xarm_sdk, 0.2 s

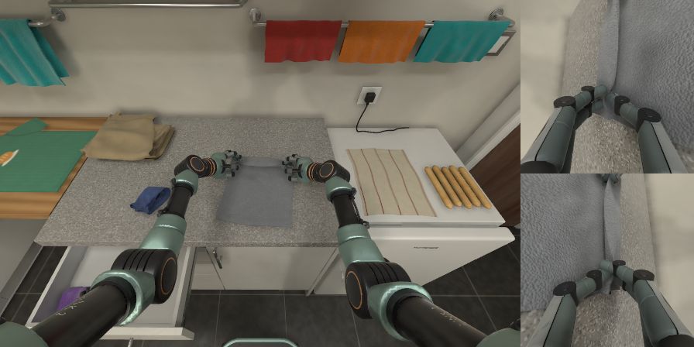R 708 -97 177, 65 50 -58, 67 -1 74, 0, tips 0 -3 143, 12 -3 143, -12 10 146. L 726 87 179, 64 -51 -58, -67 1 -75, 0, tips 0 7 146, 12 -8 147, -12 -11 147. Base. Head 0 50. Camera 131 0 837, 64 0 -77, 0 -100 0
right.set_servo_cartesian([707.7, -96.8, 176.7, 128.1, -19.7, 112.8])
right.set_gripper_position(0)
right.move_thumb(0.0, -3.0, 142.9)
right.move_index(11.5, -3.3, 143.1)
right.move_middle(-11.5, 10.3, 146.2)
left.set_servo_cartesian([725.6, 87.2, 178.8, -127.7, -19.4, -114.0])
left.set_gripper_position(0)
left.move_thumb(0.0, 7.5, 146.5)
left.move_index(11.5, -8.1, 147.5)
left.move_middle(-11.5, -11.1, 146.7)
base.move(0.0, 0.0, 0.0)
head.move(0.0, 50.4)

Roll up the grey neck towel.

right.set_servo_cartesian([708.3, -96.9, 177.6, 128.0, -19.7, 112.8])
right.move_thumb(0.0, 19.4, 127.9)
right.move_index(11.5, -16.7, 134.2)
right.move_middle(-11.5, -11.7, 134.8)
left.set_servo_cartesian([726.0, 87.2, 178.7, -127.7, -19.4, -114.0])
left.move_thumb(0.0, -24.1, 125.8)
left.move_index(11.5, 16.5, 133.6)
left.move_middle(-11.5, 12.9, 134.6)
base.move(-0.1, 0.2, 0.0)
